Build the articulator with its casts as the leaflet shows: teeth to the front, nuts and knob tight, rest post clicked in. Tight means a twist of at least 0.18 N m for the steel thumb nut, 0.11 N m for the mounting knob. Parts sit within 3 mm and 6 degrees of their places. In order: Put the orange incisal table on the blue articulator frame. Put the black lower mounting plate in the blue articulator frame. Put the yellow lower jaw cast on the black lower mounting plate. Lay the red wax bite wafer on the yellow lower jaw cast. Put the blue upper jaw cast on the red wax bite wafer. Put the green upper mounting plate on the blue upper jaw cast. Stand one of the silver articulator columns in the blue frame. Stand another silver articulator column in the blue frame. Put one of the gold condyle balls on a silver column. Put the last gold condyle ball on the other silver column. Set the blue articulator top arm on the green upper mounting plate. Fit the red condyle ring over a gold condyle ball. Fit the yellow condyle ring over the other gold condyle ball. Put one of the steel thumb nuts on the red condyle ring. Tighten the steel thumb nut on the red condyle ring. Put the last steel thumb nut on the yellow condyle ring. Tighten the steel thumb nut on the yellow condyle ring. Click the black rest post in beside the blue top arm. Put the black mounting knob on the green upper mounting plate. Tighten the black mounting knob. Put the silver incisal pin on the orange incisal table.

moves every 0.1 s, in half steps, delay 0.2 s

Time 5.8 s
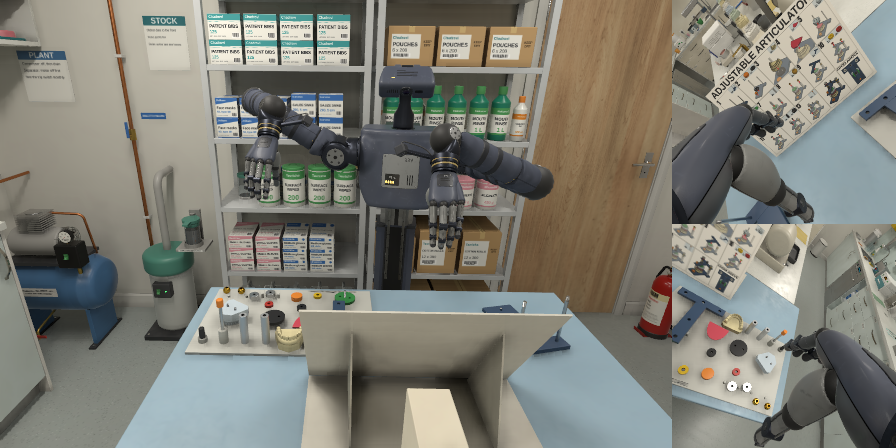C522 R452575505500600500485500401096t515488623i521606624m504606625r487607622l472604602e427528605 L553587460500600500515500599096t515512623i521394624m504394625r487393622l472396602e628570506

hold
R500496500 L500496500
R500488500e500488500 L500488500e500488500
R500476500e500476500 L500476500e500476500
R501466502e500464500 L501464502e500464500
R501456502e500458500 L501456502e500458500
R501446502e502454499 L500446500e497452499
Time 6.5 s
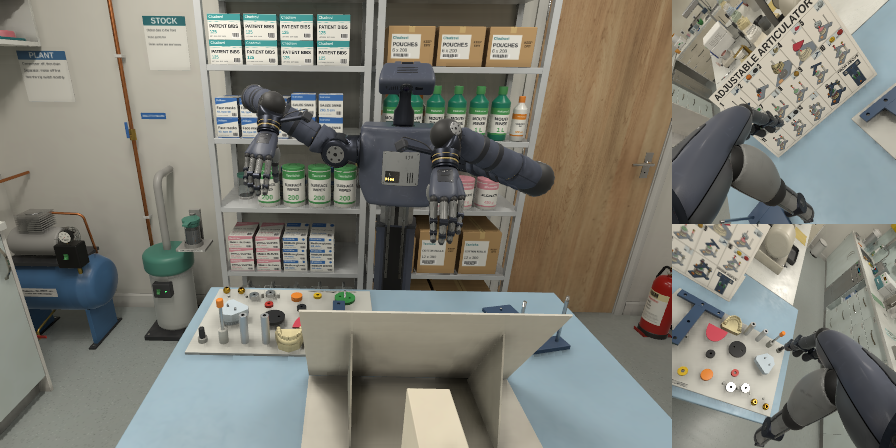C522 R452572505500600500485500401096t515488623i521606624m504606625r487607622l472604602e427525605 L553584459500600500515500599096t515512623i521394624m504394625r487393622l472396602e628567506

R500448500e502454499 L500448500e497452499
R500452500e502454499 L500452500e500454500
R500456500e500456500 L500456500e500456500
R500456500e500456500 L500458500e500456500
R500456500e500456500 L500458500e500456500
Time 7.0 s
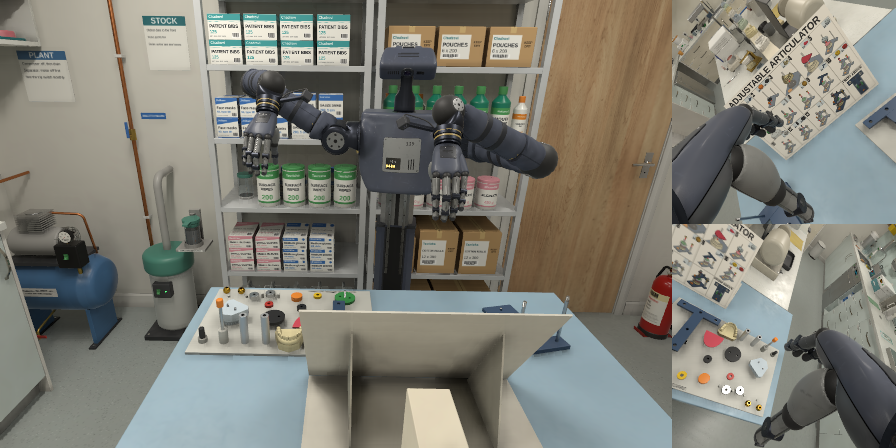C522 R452558505500600500485500401096t515488623i521606624m504606625r487607622l472604602e427514605 L553570460500600500515500599096t515512623i521394624m504394625r487393622l472396602e628555506

R500456500e500456500 L501456502e500456500
R500456500e500458500 L501456502e500458500
R501460502e500460500 L500460500e500460500
R501460502e500460500 L500460500e500460500
R500460500e500458500 L500460500e500460500
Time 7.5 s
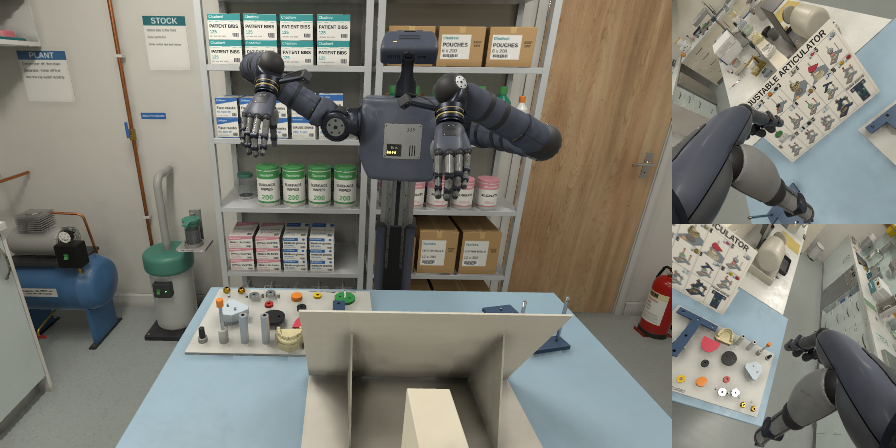C522 R452547505500600500485500401096t515488623i521606624m504606625r487607622l472604602e427502605 L553559460500600500515500599096t515512623i521394624m504394625r487393622l472396602e628543506

R500458500e500458500 L500456500e500458500
R500460500e500458500 L500460500e500460500
R500460500e500458500 L500460500e500458500
R500458500e500458500 L500460500e500458500
R500460500e500460500 L500460500e500458500
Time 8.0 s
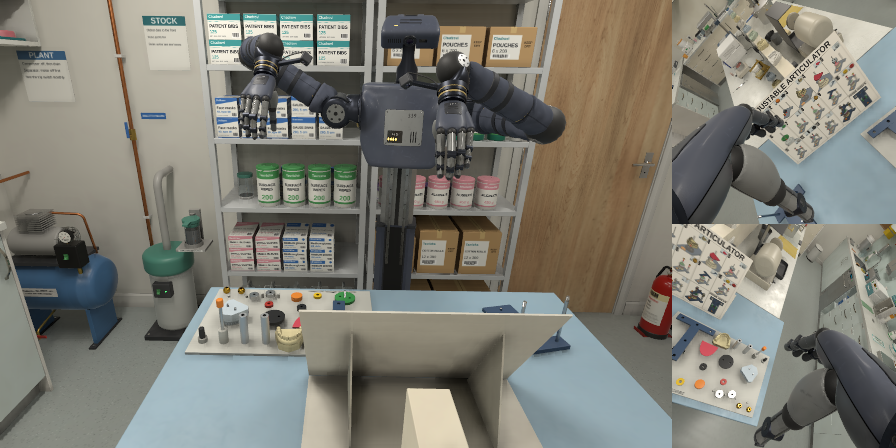C522 R452536505500600500485500401096t515488623i521606624m504606625r487607622l472604602e427491605 L553548460500600500515500599096t515512623i521394624m504394625r487393622l472396602e628532506

R501468502e497464499 L501466502e503464501
R501478502e497470499 L501478502e503474501
L502490499
hold
hold
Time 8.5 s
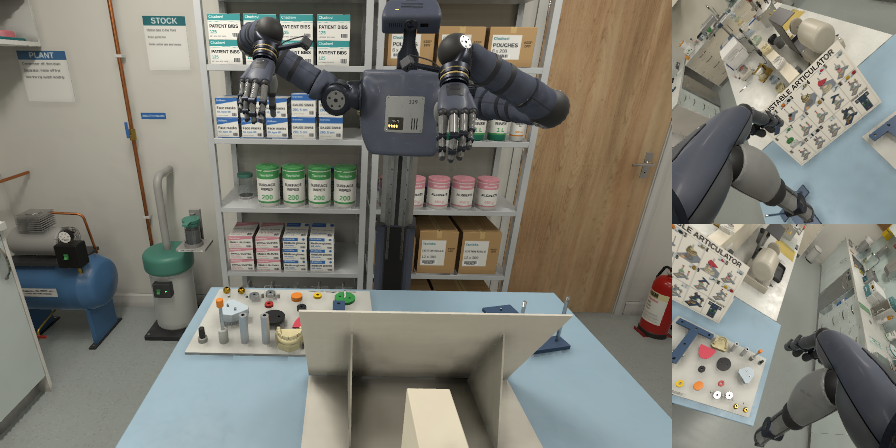C522 R452528505500600500485500401096t515488623i521606624m504606625r487607622l472604602e427481605 L553540460500600500515500599096t515512623i521394624m504394625r487393622l472396602e628523506

hold
hold
L499498503
B500500494
B500500483
B500500469
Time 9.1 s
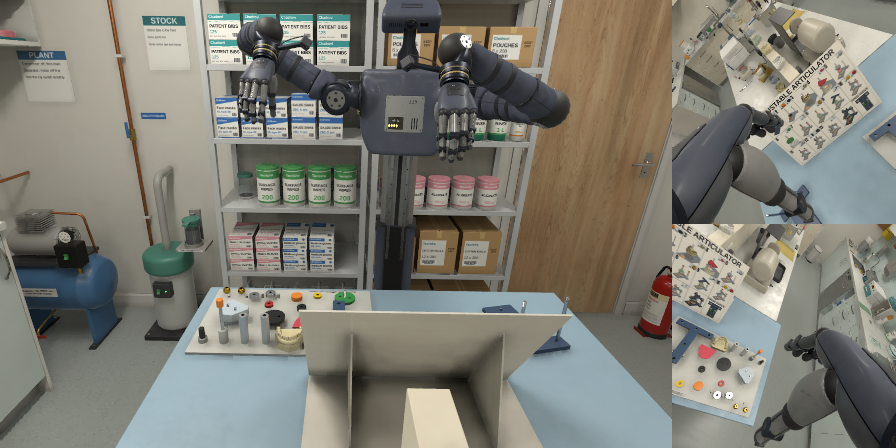C522 R452528505500600500485500401096t515488623i521606624m504606625r487607622l472604602e427481605 L553540460500600500515500599096t515512623i521394624m504394625r487393622l472396602e628522506

L496498500 B500500457
R493500504 L492498502 B500500446
B500500437
B500500430
B500500425
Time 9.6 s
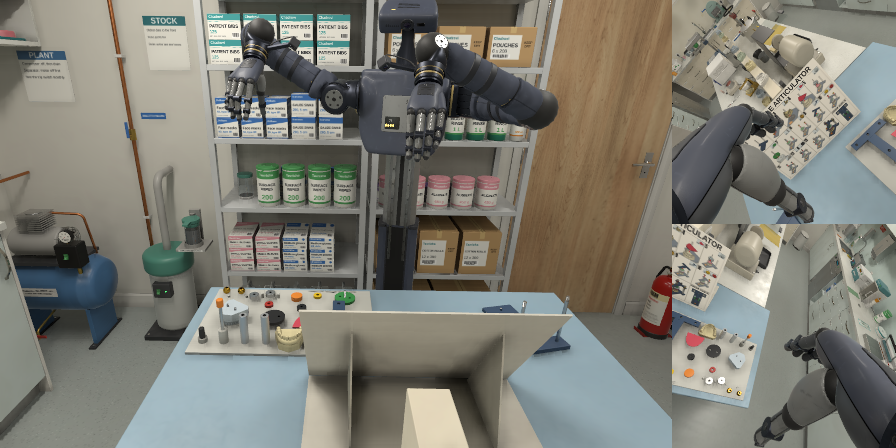C522 R443528516500600500475500403096t515488623i521606624m504606625r487607622l472604602e427481621 L538540460500600500525500597096t515512623i521394624m504394625r487393622l472396602e614522498

R501498502 B500500422
B500500422
B500500425
B500500430
B500500437
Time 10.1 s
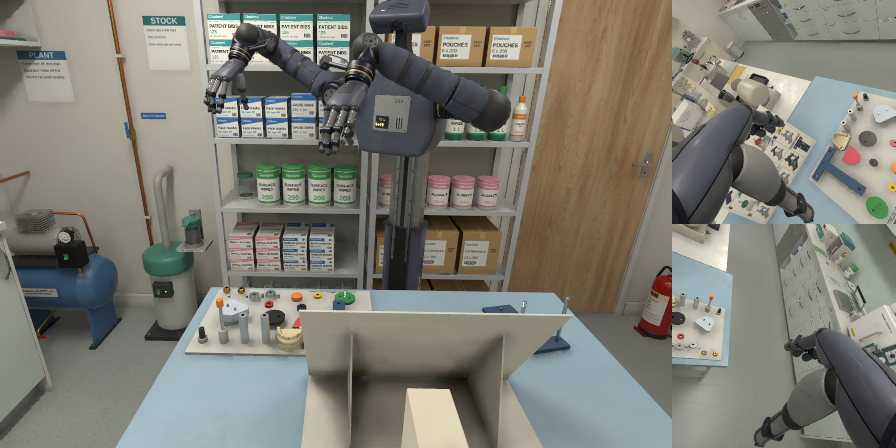C522 R419528554500600500448500415096t515488623i521606624m504606625r487607622l472604602e434481656 L493540473500600500552500585096t515512623i521394624m504394625r487393622l472396602e581522486

B500500446
B500500457
R504498495 B500500469
L502500496 B500500482
L504500495 B502500492
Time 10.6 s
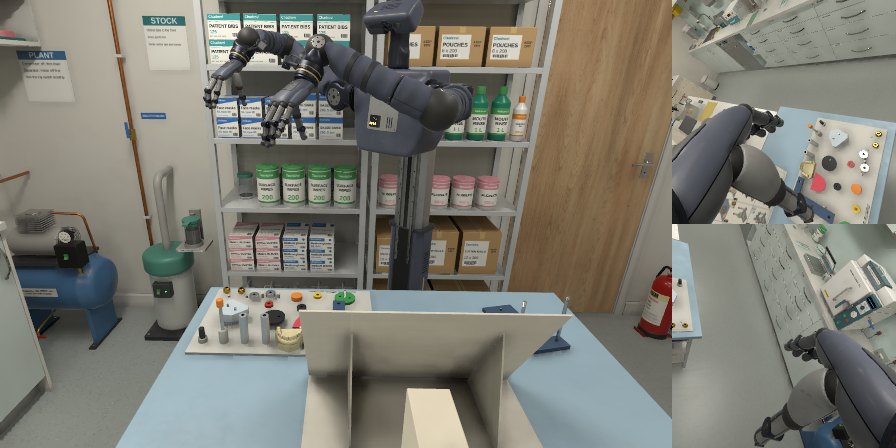C522 R409528586500600500430500428096t515488623i521606624m504606625r487607622l472604602e446481681 L464539490500600500570500572096t515512623i521394624m504394625r487393622l472396602e553522484

R501500495 B508500493
B519500487
B530499478
R488506496 L488506496 B541499470
B550498464
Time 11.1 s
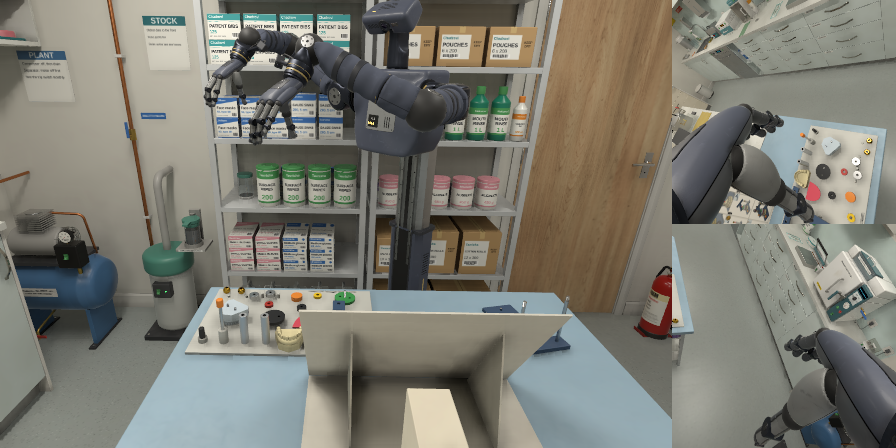C522 R407527590500600500427499432096t515488623i521606624m504606625r487607622l472604602e447480684 L457539493500600500573500568096t515512623i521394624m504394625r487393622l472396602e544522482

R490504499 B557498460
B561498456
R501500502 B564497454
L501498502 B564497451
B563497454
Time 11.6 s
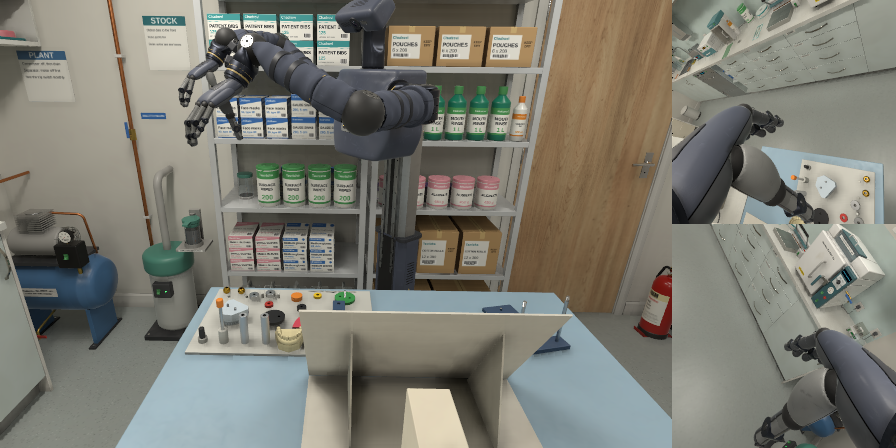C522 R383528593500600500418500442096t515488623i521606624m504606625r487607622l472604602e438481681 L420540489500600500582500558096t515512623i521394624m504394625r487393622l472396602e506522467

B559498458
B554498461
B546498466
B537499473
B526499483
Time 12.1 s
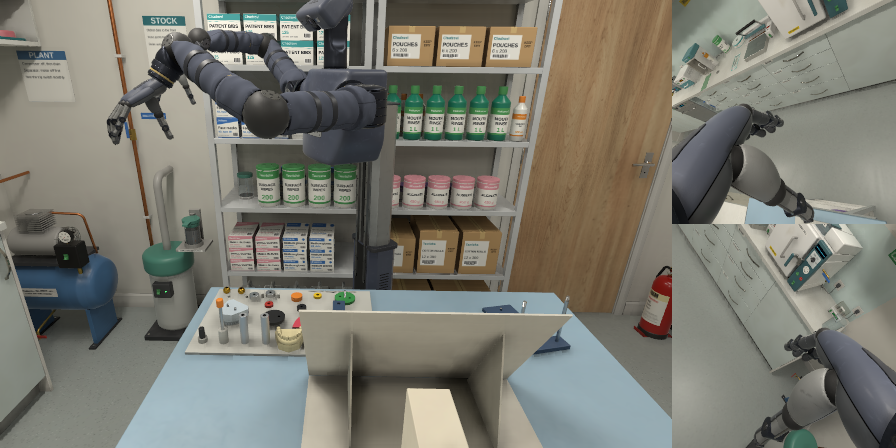C522 R357528602500600500410500457096t515488623i521606624m504606625r487607622l472604602e426481679 L376540493501600500590499543096t515512623i521394624m504394625r487393622l472396602e457522457

R509496499 L512494500 B515500490
hold
hold
L507498500
R504498502
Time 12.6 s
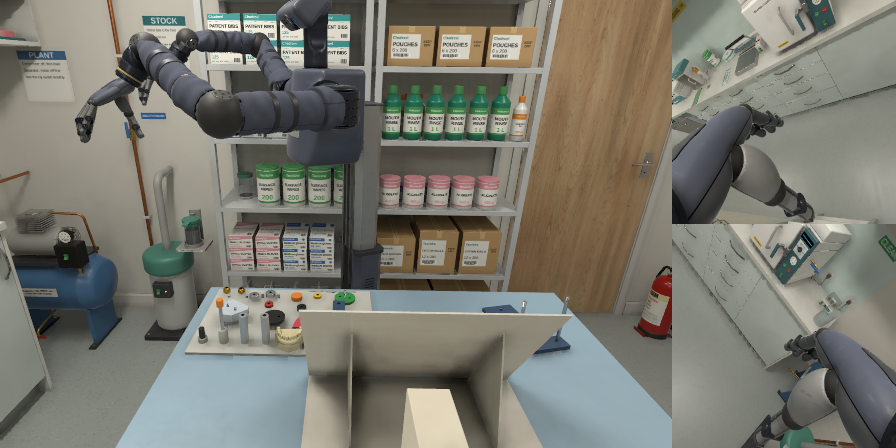C522 R347528605500600500407500462096t515488623i521606624m504606625r487607622l472604602e421480678 L360540496501600500593499538096t515512623i521394624m504394625r487393622l472396602e439522455

hold
hold
hold
hold
L504498500
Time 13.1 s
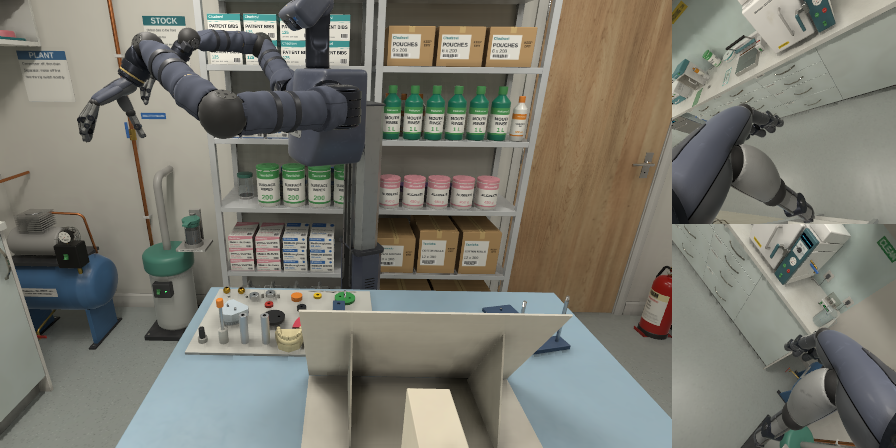C522 R348528606500600500407500462096t515488623i521606624m504606625r487607622l472604602e421481679 L361540496500600500593500538096t515512623i521394624m504394625r487393622l472396602e439522455

hold
L500500500
B500500505
B500500514
B500500526
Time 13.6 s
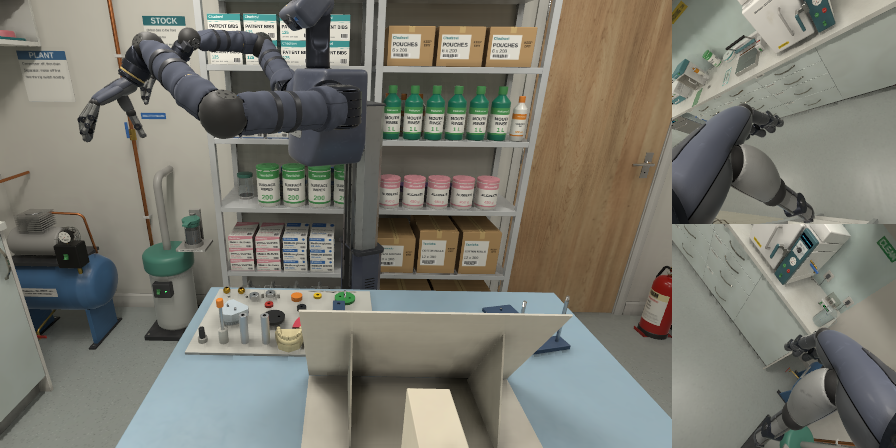C522 R349528606500600500407500462096t515488623i521606624m504606625r487607622l472604602e421481679 L361539496500600500593500538096t515512623i521394624m504394625r487393622l472396602e439522455

R501498495 B500500537
L503500493 B500500547
L503500493 B500500556
R502500496 B500500563
L502500499 B500500570
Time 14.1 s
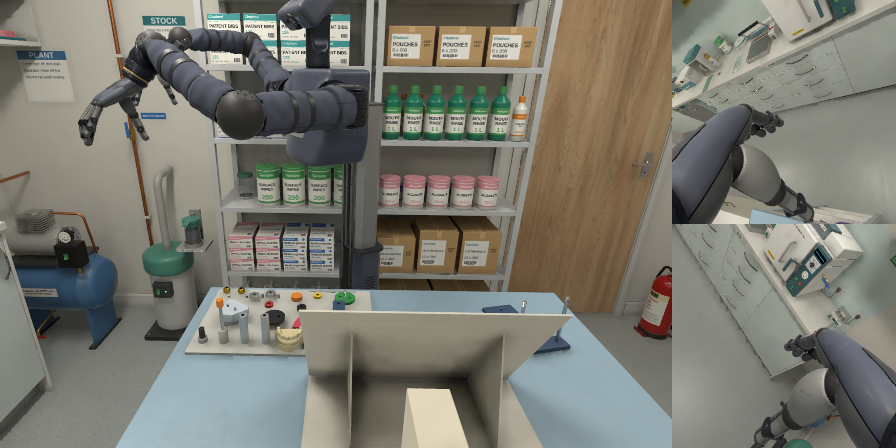C522 R346528594500600500411500455096t515488623i521606624m504606625r487607622l472604602e410480670 L368540486500600500589500545096t515512623i521394624m504394625r487393622l472396602e452522450

R502500499 B500500575
B500500578
L503500498 B500500580
B500500581
B500500580
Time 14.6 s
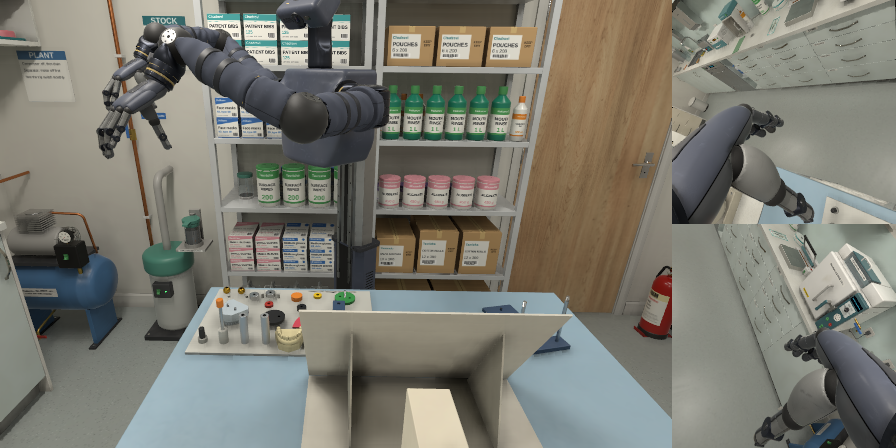C522 R346528551500600500427500432096t515488623i521606624m504606625r487607622l472604602e388480645 L397540453500600500573500568096t515512623i521394624m504394625r487393622l472396602e485522443

L501498502 B500500577
B500500573
B500500567
B500500559
B500500551
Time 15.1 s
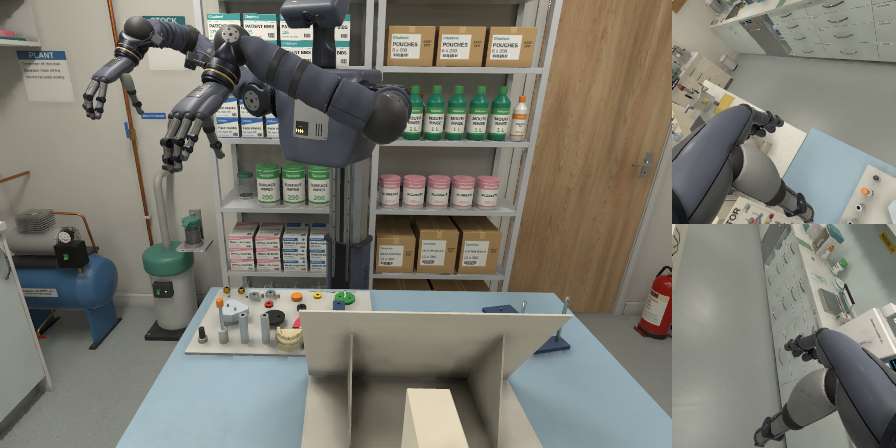C522 R357528513500600500447500415096t515488623i521606624m504606625r487607622l472604602e371480612 L431540432500600500553500585096t515512623i521394624m504394625r487393622l472396602e522522446

B500500542
R498500504 L497500502 B500500532
B500500520
B500500509
R495500503 L495498503
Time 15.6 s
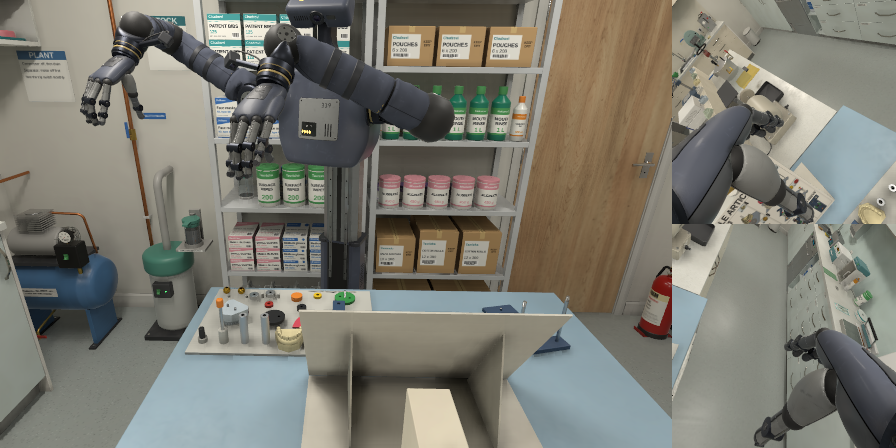C522 R371528487500600500466500406096t515488623i521606624m504606625r487607622l472604602e366480590 L461540422500600500534500594096t515512623i521394624m504394625r487393622l472396602e544522453

hold
hold
hold
hold
hold
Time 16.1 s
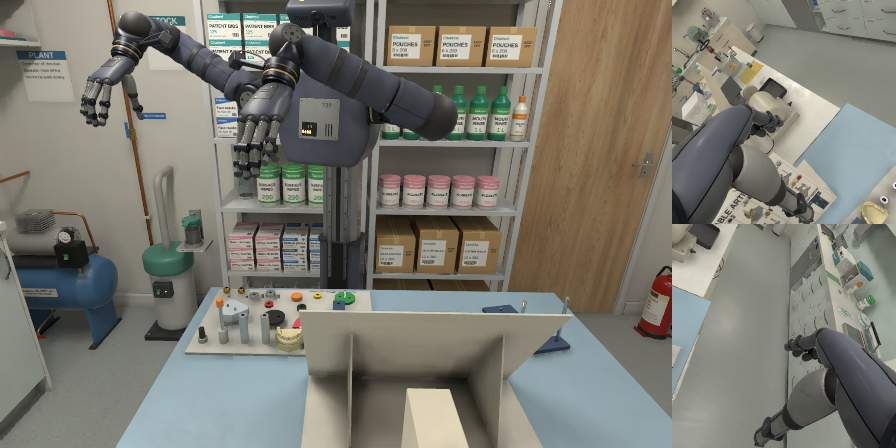C522 R372528485500600500467500406096t515488623i521606624m504606625r487607622l472604602e365481588 L462539422500600500533500594096t515512623i521394624m504394625r487393622l472396602e545522454

hold
Li501500500r500516501l500505502
Li502500500m501500500r500543492l502529507
Li502500500m502500500r502561465l506557491
Lr503546448l507557463
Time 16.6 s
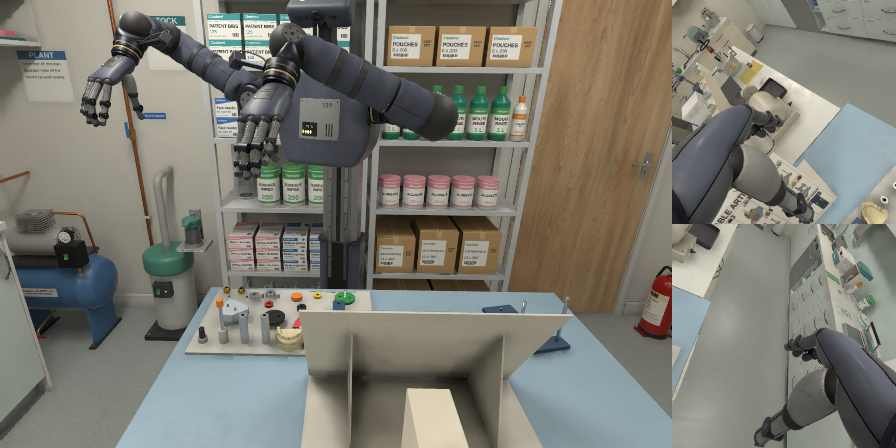C522 R372528485500600500467500406096t515488623i521606624m504606625r487607622l472604602e365481588 L463539422500600500533500594096t515512623i521394624m504394625r487398622l472397603e545522454

Ll504530455
Lr501503482l500506469
Ll500500491
Lr500499496l501500496
L500504500
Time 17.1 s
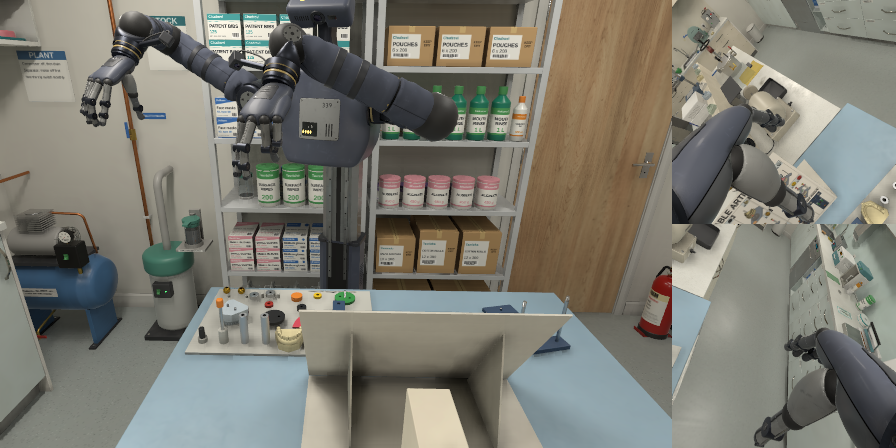C522 R372528485500600500467500406096t515488623i521606624m504606625r487607622l472604602e365481588 L463539422500600500533500594096t515512623i523394624m506394625r490461570l478461564e545522454

L499514503502504499500r500500498
L499528505501508497500r500500499
L496546509502512496500e505536501
L495562515502516496500e504550502
L494576520504520495500e506562506
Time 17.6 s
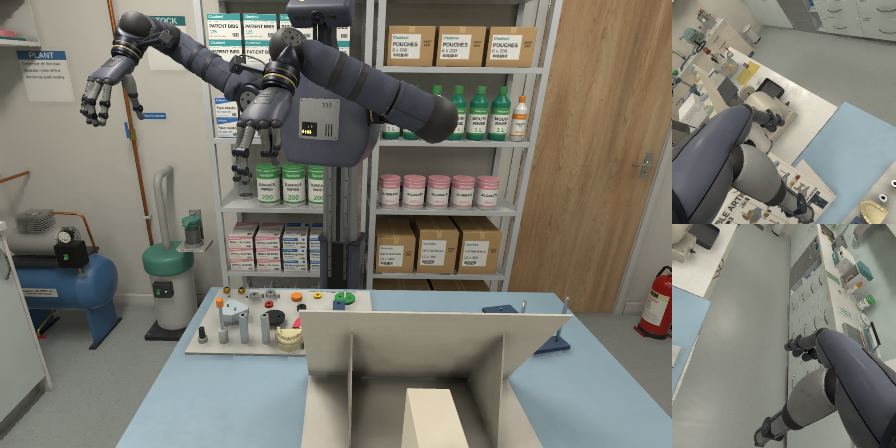C522 R372528485500600500467500406096t515488623i521606624m504606625r487607622l472604602e365481588 L462542423501600501535499593096t515512623i523394624m506394625r490460566l479461560e545524454

L495588526503522493500e508570509
L495598534503526493500e511578514
L498606543504530495500e515586521
L499610552505532497500e519590528
L502614562503532498500e522592536
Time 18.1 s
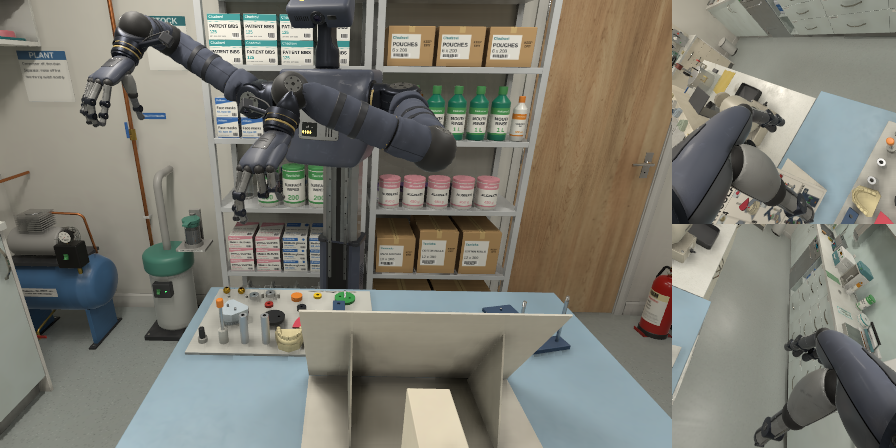C522 R372528485500600500467500406096t515488623i521606624m504606625r487607622l472604602e365481588 L461564429506600503552494585096t515512623i523394624m506394625r490460566l479461560e547541456

L505612570502534499500e524592544
L506606579503534501500e527592552
L509600584503534501500e526588559
L511592587502532503500e531582566
L512582589502530503500e533574569
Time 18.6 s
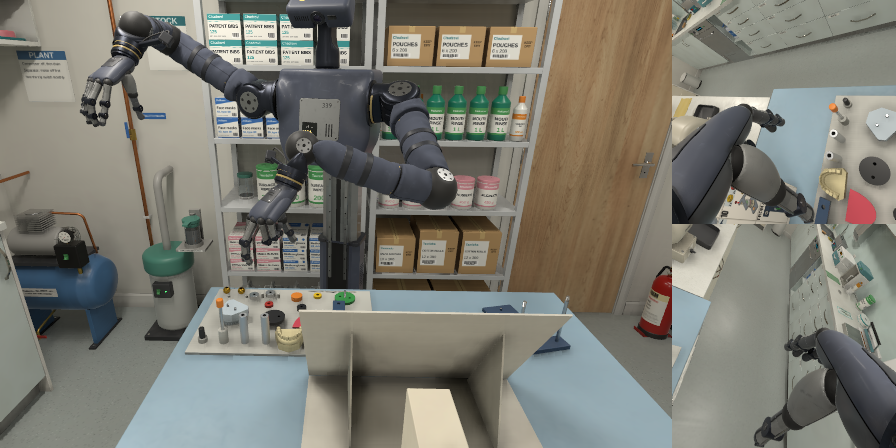C522 R372528485500600500467500406096t515488623i521606624m504606625r487607622l472604602e365481588 L462593446509600503575491565096t515512623i523394624m506394625r490460566l479461560e553565466

L514570588500528504500e532566572
L515560587500526507500e532556572
L515550582500524507500e533548569
L515540575499520505500e528540565
L513532567499516505500e525532560
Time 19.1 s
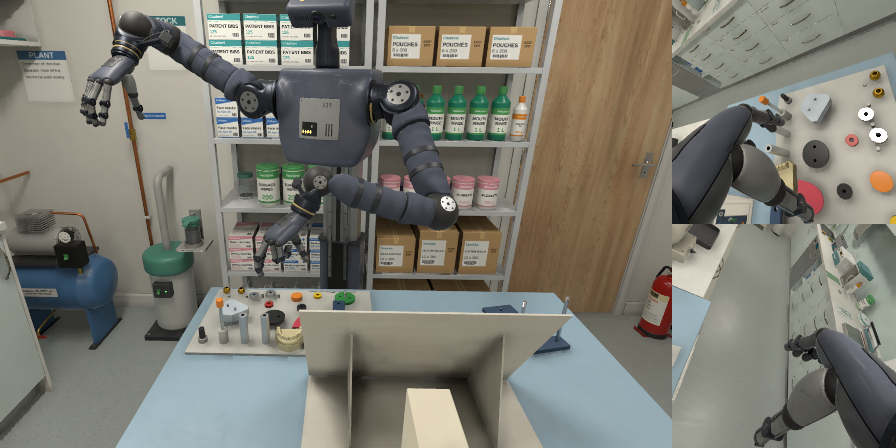C522 R372528485500600500467500406096t515488623i521606624m504606625r487607622l472604602e365481588 L465612467507600502590493544096t515512623i523394624m506394625r490460566l479461560e562584484

L512524558500514504500e523524554
L510518548500512504500e520516544
L507512535499510503500e516512535
L506508525499506503500e510508524
L504504514e506504513
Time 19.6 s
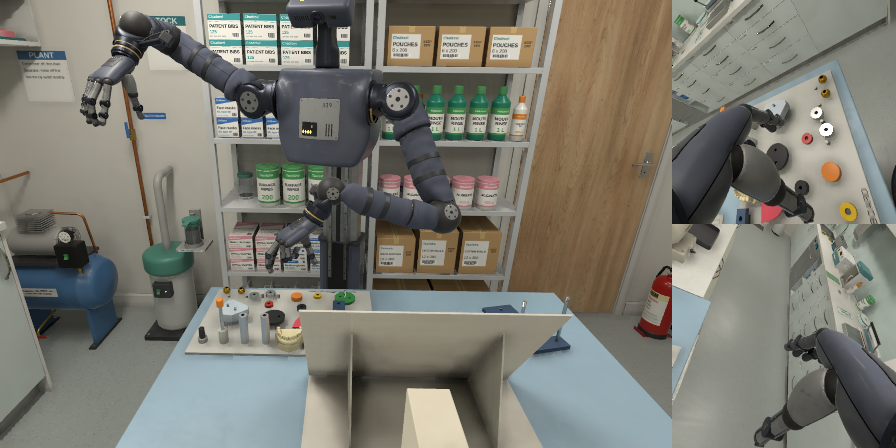C522 R372528485500600500467500406096t515488623i521606624m504606625r487607622l472604602e365480588 L468621485502600501596498529096t515512623i523394624m506394625r490460566l479461560e569592500

Le502502503
hold
hold
R498502501 L500502500t500499500i500502501m500501500
R493512504500502500500 L500512500t500491501i500512501m500509500
R485528507500504500500 L500524500t500488501i500514501m500512500
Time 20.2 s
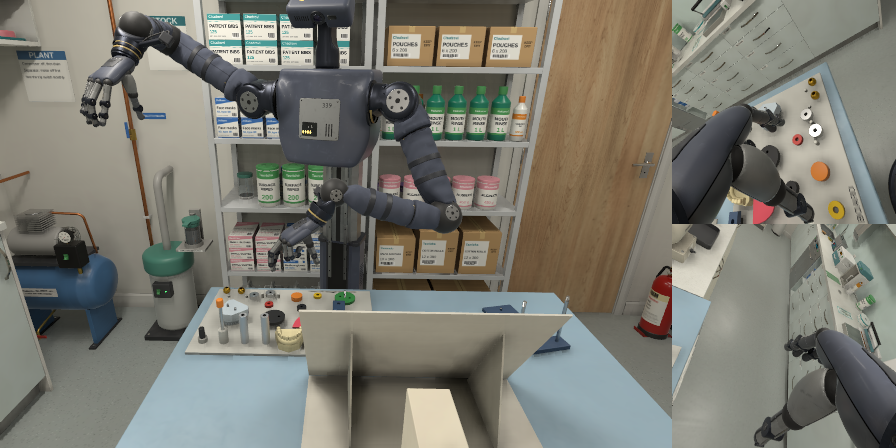C522 R372528485500600500467500406096t515488623i521606624m504606625r487607622l472604602e365481588 L469623489500600500597500525096t515512623i523394624m506394625r490460566l479461560e570593503

R474546511500508500500 L500538500500502500500t500486501i501511500m500512500
R464560515500510500500 L500550500t500489500i501510500m500512500
R457574517500512500500 L500556500t500489500i500509500m500512500
R451584520500514500500 L500552500t500494500i500503500m500503500
R448590522500514500500 L498540501t501480498i499509499m500509498r500499498l500499498
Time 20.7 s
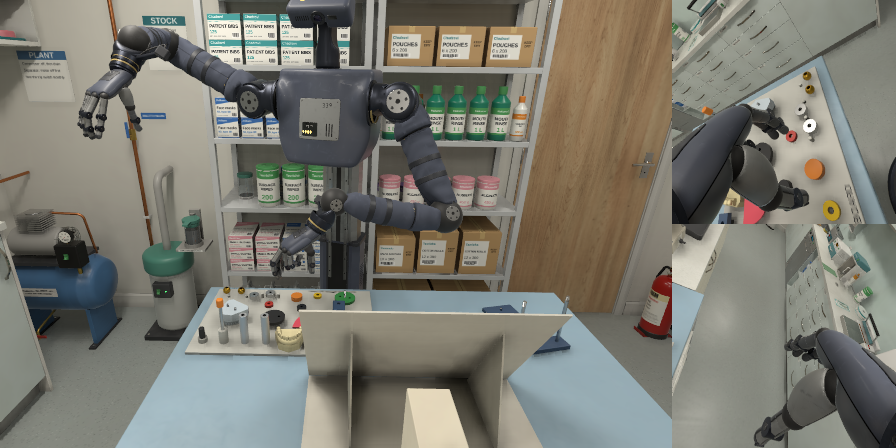C522 R367537487500600500462500407096t515488623i521606624m504606625r487607622l472604602e363486590 L469630489500600500597500524070t515496625i524411626m506409625r490460566l479461560e571594505

R450590521500514500500 L498526501t500496500i500502500m500502500r500499500l500499500
R450590521501514502500 L500512500t501484498i499509499m500511499r500500498l500500498
R449590520501514502500 Lt499508501i500498500m500499501r500500501l500500501
R449590520500514500500
R448590522500514500500 Ll500500501
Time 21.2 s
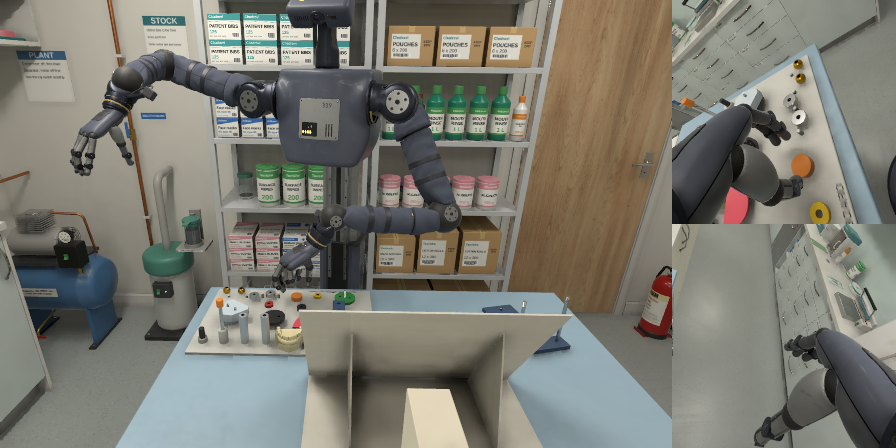C522 R353560493501600500451500413096t515488623i521606624m504606625r487607622l472604602e358501594 L469640489500600500597500524044t515480624i523421625m506420625r490459565l479461559e571595507

R448588522499514503500
R448588522499514503500
R450590521500516500500
R450590521500516500500
R453584519500514500500
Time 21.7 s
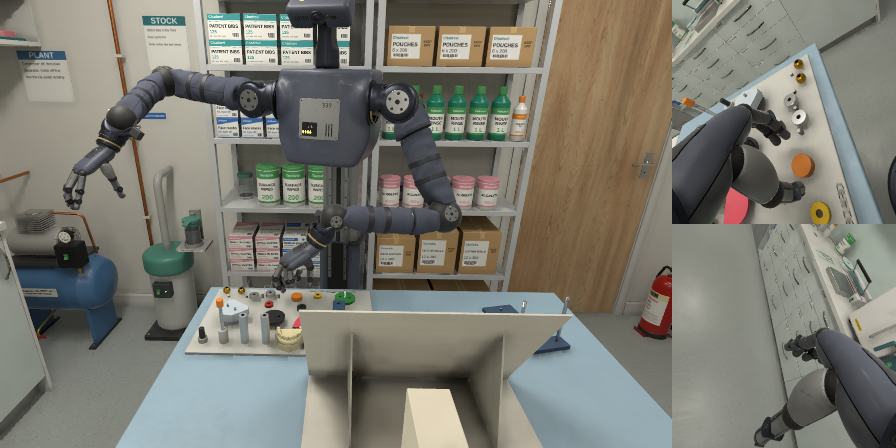C522 R340584499500600500440500420096t515488623i521606624m504606625r487607622l472604602e356513596 L469639489500600500597500524055t514488625i523419625m506418625r490459566l479461559e571594507

R458574519501512502500
R469554514501508502500
R481534507498506501500
R492514502
R498504501
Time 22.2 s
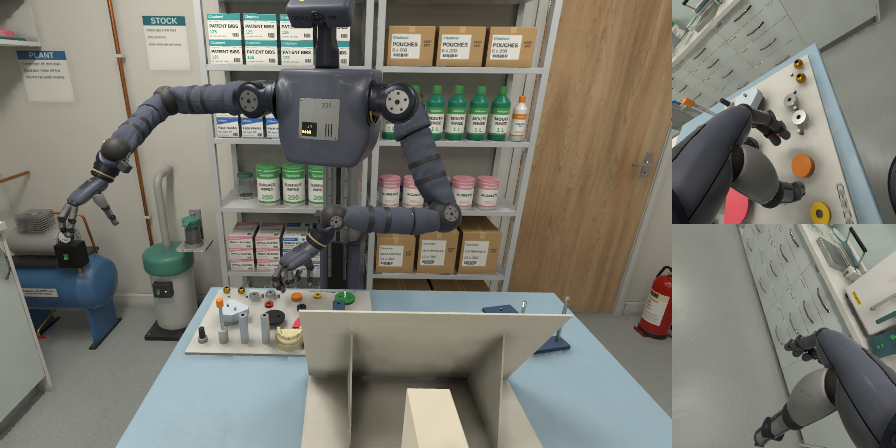C522 R328605504501600500431501427096t515488623i521606624m504606625r487607622l472604602e355528596 L469640489500600500597500524055t514488625i523419625m506418625r490459566l479461559e571594507

R500498500501500502500
hold
hold
R500500500 L501512502t501494500i500504500m500504500
L502522503t501493500i500505500m500505500
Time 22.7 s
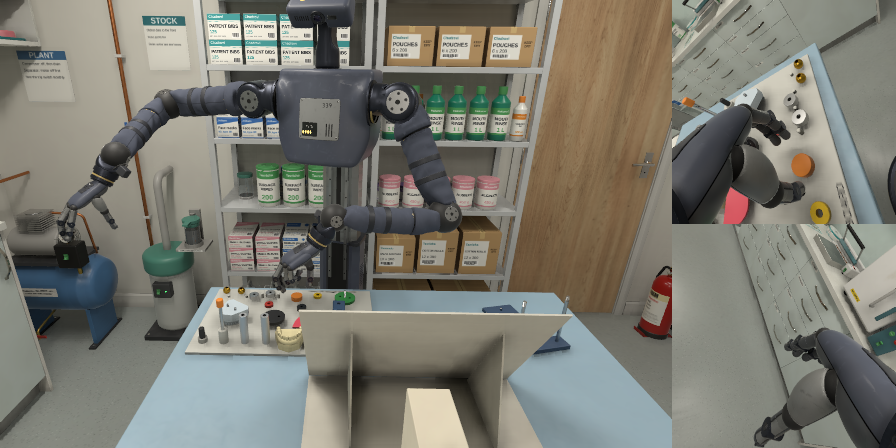C522 R327607504500600500430500428096t515488623i521606624m504606625r487607622l472604602e356530596 L469640489500600500597500524055t514488625i523419625m506418625r490459566l479461559e571594507

L502528503498500501500i500505500m500505500
L503528501t500495500i500505500m500505500
L503524501t500496500i500505500m500505500
L500516500t500495500i500505500m500505500
L500508500t500495500i500505500m500505500
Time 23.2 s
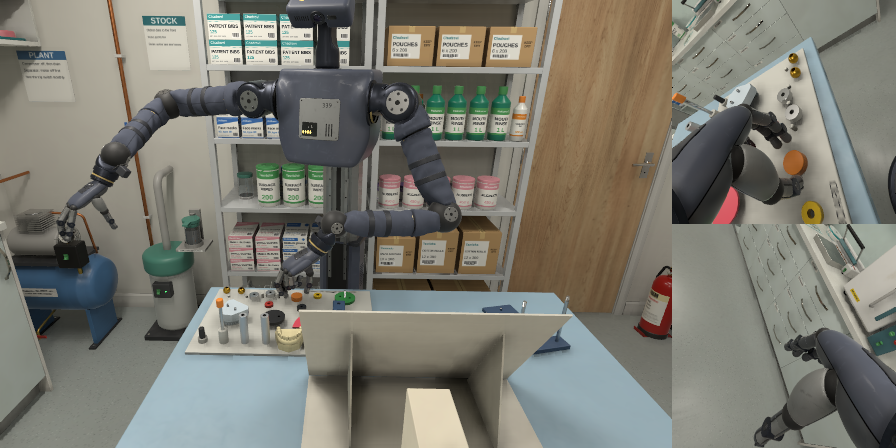C522 R327607504500600500430500428096t515488623i521606624m504606625r487607622l472604602e356530596 L470645490500600500597500524041t515481625i523425625m506425625r490459566l479461559e572595509

L500504500t500495500i500505500m501505500
Lt500494500i500505500m501505500
Lt500494499i500505500m500505500
Lt500496499i500501500m500501500
Lt500491498i500503499m500503499r500500498l500500499
